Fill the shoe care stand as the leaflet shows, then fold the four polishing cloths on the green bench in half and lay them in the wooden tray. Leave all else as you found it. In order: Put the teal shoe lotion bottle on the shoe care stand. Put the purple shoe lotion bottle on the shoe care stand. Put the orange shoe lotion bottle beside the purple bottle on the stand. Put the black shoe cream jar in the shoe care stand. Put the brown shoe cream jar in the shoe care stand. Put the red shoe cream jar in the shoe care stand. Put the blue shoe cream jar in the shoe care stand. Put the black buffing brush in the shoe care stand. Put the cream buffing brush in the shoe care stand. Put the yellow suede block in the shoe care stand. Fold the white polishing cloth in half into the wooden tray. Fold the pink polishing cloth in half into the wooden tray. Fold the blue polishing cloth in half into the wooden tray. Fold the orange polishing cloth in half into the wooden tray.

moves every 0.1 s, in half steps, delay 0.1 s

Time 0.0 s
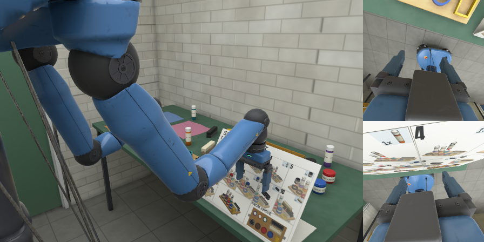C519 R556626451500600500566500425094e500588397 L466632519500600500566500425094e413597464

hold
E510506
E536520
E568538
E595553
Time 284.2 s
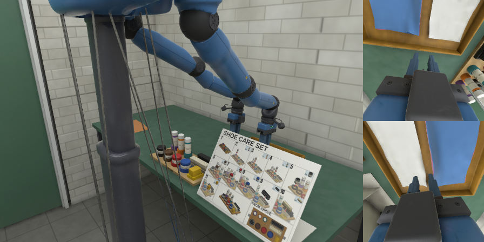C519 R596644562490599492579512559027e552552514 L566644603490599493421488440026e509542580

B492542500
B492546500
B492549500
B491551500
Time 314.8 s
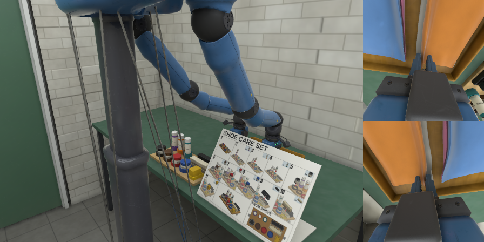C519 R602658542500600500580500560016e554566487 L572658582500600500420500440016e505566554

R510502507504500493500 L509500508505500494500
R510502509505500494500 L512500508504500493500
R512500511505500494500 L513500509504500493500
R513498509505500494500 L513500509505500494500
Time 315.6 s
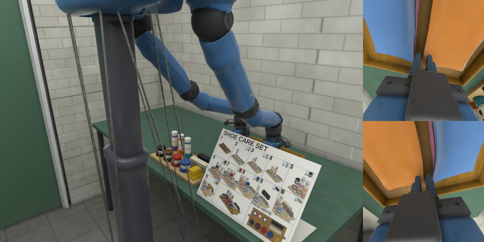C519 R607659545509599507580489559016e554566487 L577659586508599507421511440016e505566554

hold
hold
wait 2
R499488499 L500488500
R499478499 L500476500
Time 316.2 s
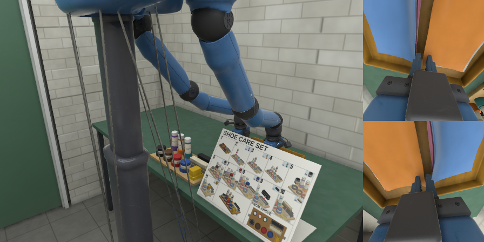C519 R607658546509599507579488560016e554567486 L577658586509599508421512440016e504566554

R500470500 L499468499
R499466499500500500503 L497466497
R499462499 L499464499
R499460499501500499515 L499462499501500499514
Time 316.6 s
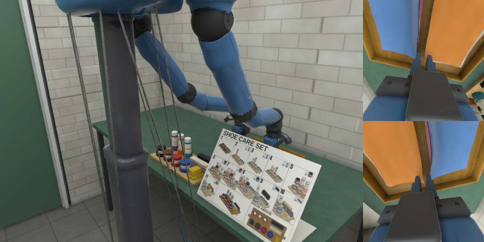C519 R607652546509599508579488560016e551569483 L577651586509599508421512440016e501569552

R497452497503500497500 L496452499501500496500
R494440495503500494518 L494438495503500494532
R491426495505500491500 L491426492505500494500
R490416493508500491521 L488416492507500493540
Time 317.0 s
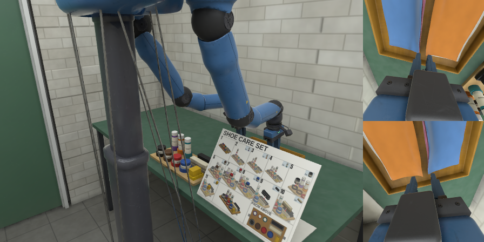C519 R607640545513599510579484559049e546574478 L576640585513599510421516441023e494573549

R490412491507500493500 L490412493508500491535
R491412492505500491520 L491412492508500491537
R493414493505500491500 L491414492505500491500
R491420495505500491512 L491420495504500493518
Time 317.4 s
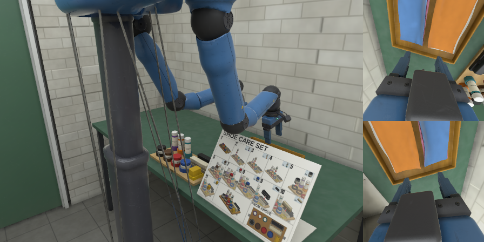C519 R604620543520597515577475558083e542576474 L574620584520597515423525442080e488576546

R493432496505500494500 L493432496505500494500
R493448496504500496500 L494448497504500496500
R496468496 L497468497503500497500
R499484499 L500484497
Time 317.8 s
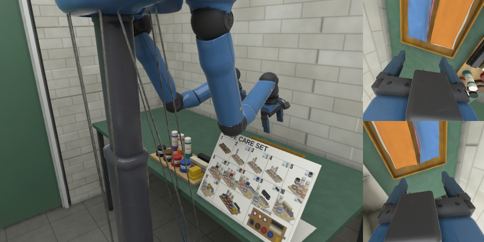C519 R603607542524595519576470557092e541577473 L572607583524595518424530443092e487577546

L501494499
R501498501 L500498500
hold
hold
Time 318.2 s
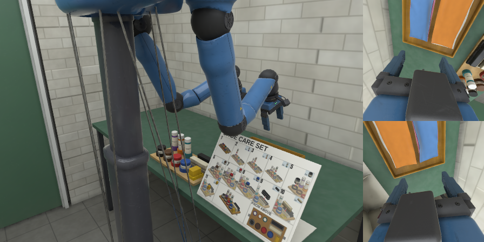C519 R603605542524595519576470557092e541577473 L572605583524595519424531443092e487577546

hold
R499498499501500499500
hold
R500500500
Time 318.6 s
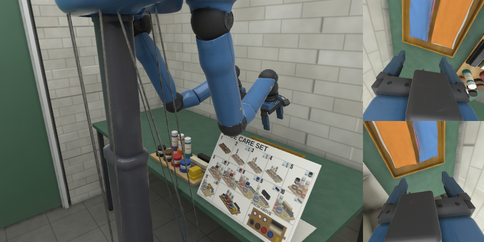C519 R602605542525595519576469557092e540577473 L572605583524595519424531443092e487577546

hold
hold
hold
hold
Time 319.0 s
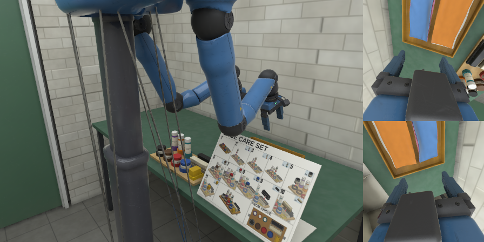C519 R603605542525595519576469557092e541577473 L572605583524595519424531443092e487577546

hold
hold
hold
hold
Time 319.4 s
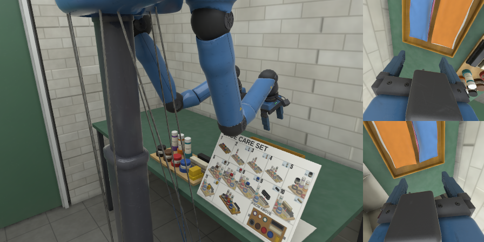C519 R603605542525595519576469557092e541577473 L572605583524595519424531443092e487577546

done
